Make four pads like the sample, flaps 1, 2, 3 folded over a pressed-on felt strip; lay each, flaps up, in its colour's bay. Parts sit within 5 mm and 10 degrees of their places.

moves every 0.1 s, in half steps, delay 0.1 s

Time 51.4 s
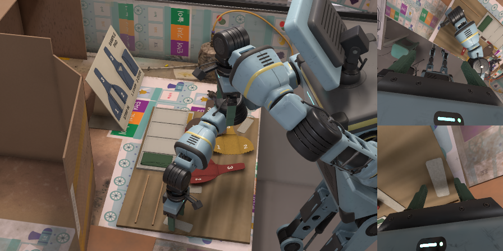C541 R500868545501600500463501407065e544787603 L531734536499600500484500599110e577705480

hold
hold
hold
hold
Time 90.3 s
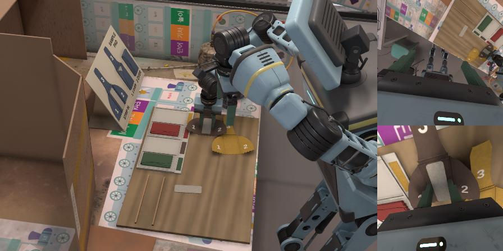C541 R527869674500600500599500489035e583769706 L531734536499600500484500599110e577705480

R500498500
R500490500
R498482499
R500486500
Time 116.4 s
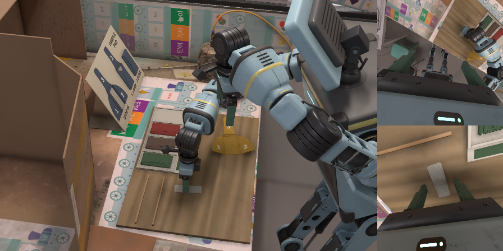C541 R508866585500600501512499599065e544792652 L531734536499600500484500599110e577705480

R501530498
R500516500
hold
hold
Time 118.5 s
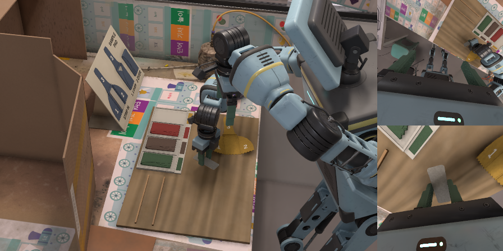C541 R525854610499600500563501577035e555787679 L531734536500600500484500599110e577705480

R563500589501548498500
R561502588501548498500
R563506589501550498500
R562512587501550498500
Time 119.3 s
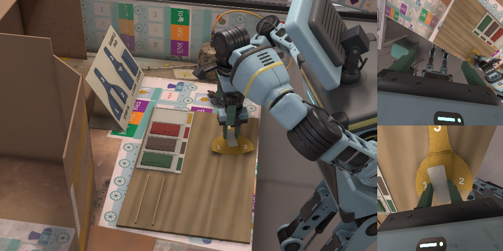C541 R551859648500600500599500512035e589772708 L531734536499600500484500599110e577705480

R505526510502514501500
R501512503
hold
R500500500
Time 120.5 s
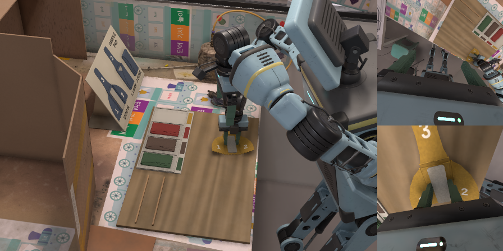C541 R551869648500600500600500507035e587776707 L531734536499600500484500599110e577705480

hold
R500500500500500500510
R500500500500500500504
R500494500
R500484500
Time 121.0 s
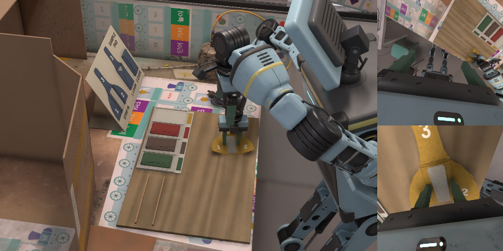C541 R551869648500600500600500507039e588776707 L531734536499600500484500599110e577705480

R498482499500500500479
R500490500
hold
hold
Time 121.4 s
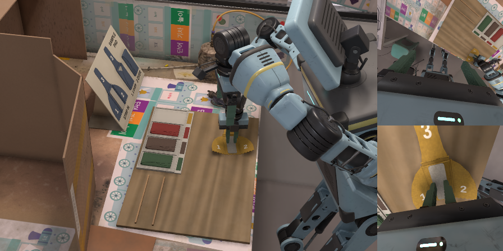C541 R551866648500600500600500507018e588775707 L531734536499600500484500599110e577705480

R501504496
R504510489
R504520489e486512491
R500528494
R499522497
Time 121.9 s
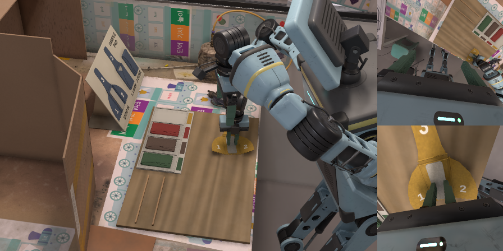C541 R552869647500600500600500507018e587777706 L531734536499600500484500599110e577705480

R504522501
R506512502
R506496502
R503480499
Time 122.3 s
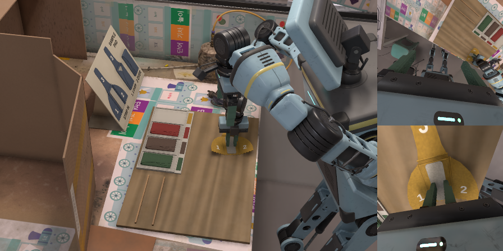C541 R551869646500600500600500507018e586777706 L531734536500600500484500599110e577705480

R495466492
R487466484500500500513
R481476476
R476486472499500502535
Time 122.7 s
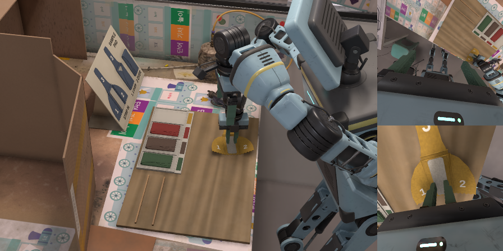C541 R549863644500600500600500507030e585776706 L532734536499600500484500599110e577705480

R475492474
R477494475500500500540
R481496476500500500540
R487500484502500501534
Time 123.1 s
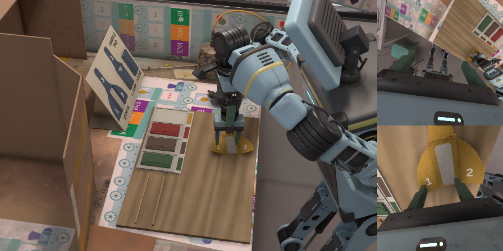C541 R545861638499600499600501507080e580780703 L531734536499600500484500599110e577705480

hold
hold
hold
hold
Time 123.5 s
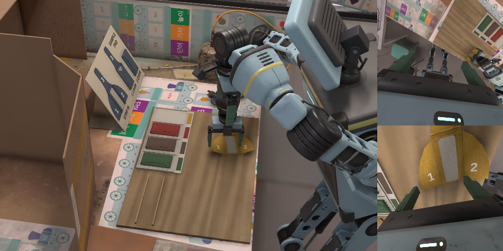C541 R543861637499600500600501507107e579780702 L531734536499600500484500599110e577705480

R501524498
R501548498498498499500
R501552498
R500538500499500502500
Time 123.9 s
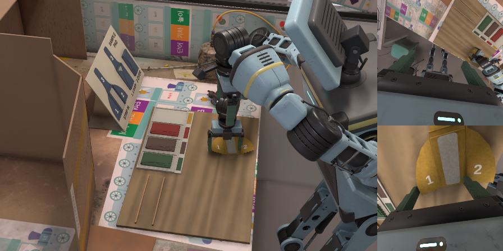C541 R543868637499600499600501508107e579784700 L531734536500600500484500599110e577705480

R502520501
R504514501499500502492e496498499
hold
hold
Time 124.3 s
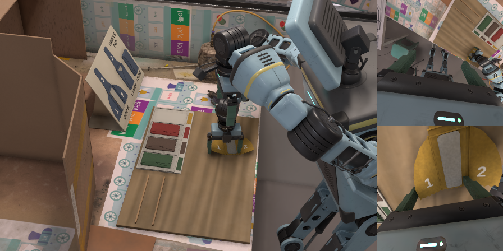C541 R544869637500600500600500508099e578784700 L531734536500600500484500599110e577705480

hold
R502512501500500506500
R504508501499500515500
R506504502498500523500
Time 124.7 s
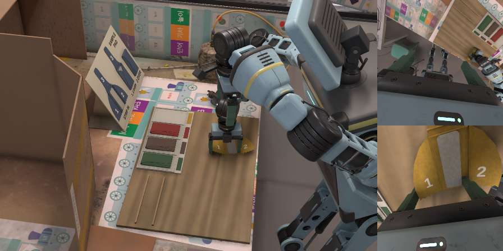C541 R544869637497600500600503508099e579783701 L531734536500600500484500599110e577705480

R508502501499500527500
R508500501499500527495
R512500502497500526500
R512498502497500526495
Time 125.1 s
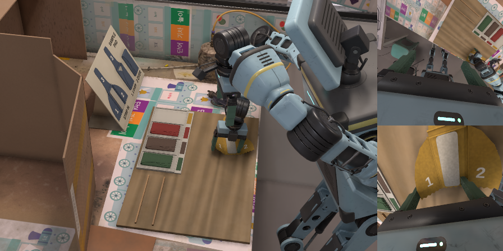C541 R545867637479598498597521508093e583781704 L531734536500600500484500599110e577705480

R514494503499500527500
R510490502498500523495
R502492501501500504500
R489496500501500485489
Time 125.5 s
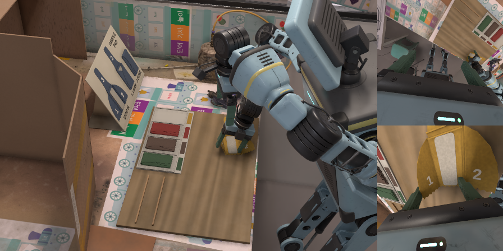C541 R547865637467594497594533507083e587780706 L531734536499600500484500599110e577705480

R487512500501500475500
R496528501502500477492
R508520501501500496500
R518512502498500516484
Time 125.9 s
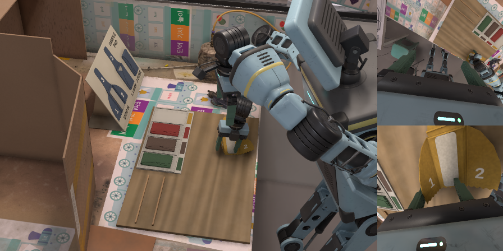C541 R545867637480598498598520508064e584782704 L531734536499600500484500599110e577705480

R525512503497500525500
R518510502499500527484e534512510
R519510501498500523500e546524508
R509506499498500523500e550528508
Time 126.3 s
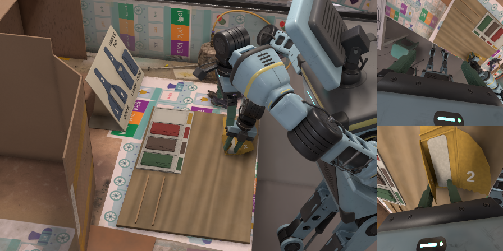C541 R549867637462592497592538507032e591783706 L531734536500600500484500599110e577705480

R509506499498500518493e549528505
R511502500499500497500e525516501
R508496501503500475500
R508496501502500465500
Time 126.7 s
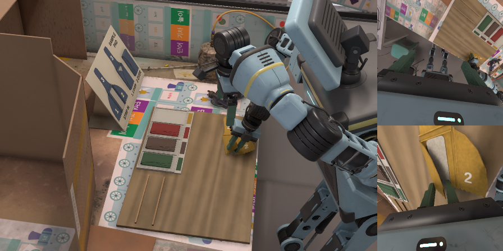C541 R551866637463593497593537507025e596786707 L531734536499600500484500599110e577705480

R513498500502500465511
R511478500502500477500
R508458501500500489500
R516462502500500489500
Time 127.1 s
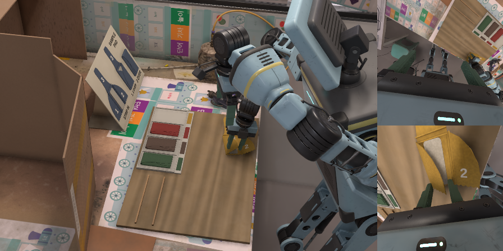C541 R553863637480598498598520508036e593786706 L531734536499600500484500599110e577705480

R531478503502500482540
R535492502501500479540
R533498502501500481540
R521500501500500487540
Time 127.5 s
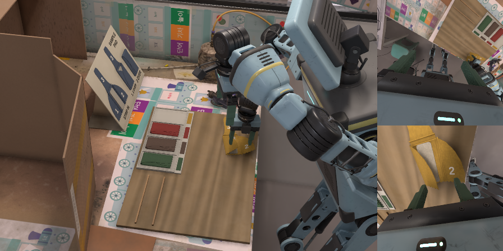C541 R560859638494600499600506508079e593782707 L531734536499600500484500599110e577705480

R508500501
hold
hold
R504510499
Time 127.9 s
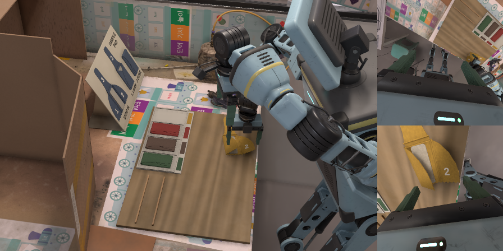C541 R561858638496600499600504508105e593782707 L531734536499600500484500599110e577705480

R508522501503500499500
R506530500
R504532501
R504530501
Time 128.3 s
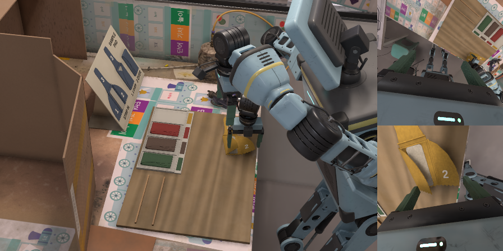C541 R562863638497600500600503508105e593784706 L531734536499600500484500599110e577705480

R508526501
R506524500
R504522501
R496512501
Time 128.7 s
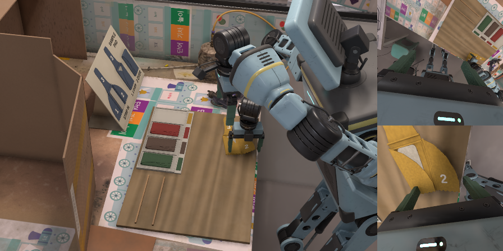C541 R563869638497600500600503508104e594787706 L531734536499600500484500599110e577705480

R492510499500500500484
R492508499499500497500
hold
hold
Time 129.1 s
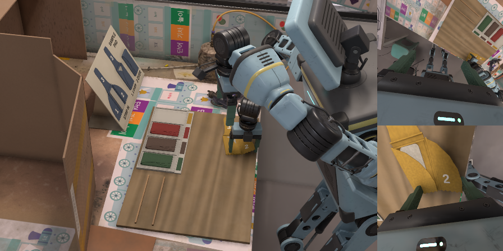C541 R562869638495600500600505508089e594788705 L531734536500600500484500599110e577705480

R499508502500500494500
R497504501502500484500
R495498502502500471496
R493496502503502463500e466518481
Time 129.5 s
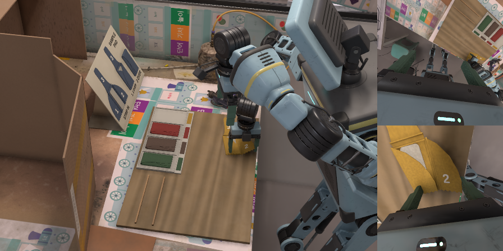C541 R561868638505600500600495508085e592789704 L532734536499600500484500599110e577705480

R493496502504502461494
R491496501503500463500
R491498501503500463494
R487500500503500463500
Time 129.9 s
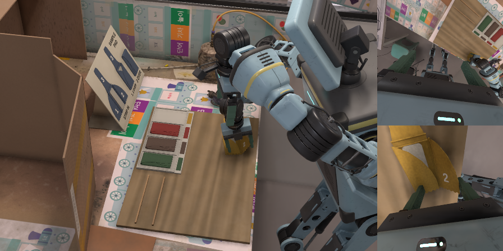C541 R559865638530595503595469507072e585793699 L532734536499600500484500599110e577705480

R485502499502500465493
R485506499502500477500
R485510499502500490488
R487514502
